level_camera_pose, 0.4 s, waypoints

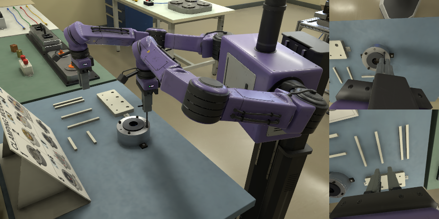R -314 556 1065, 0 100 1, -55 0 84, 22. L -50 544 879, 0 100 0, 36 0 -93, 4. Base. Camera 680, 1 53 85, 100 -2 0
R422639516500600501445500584022 L487636470500600500536500407004 B500500500

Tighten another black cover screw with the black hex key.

R421639516 L487636470500600500494500400000
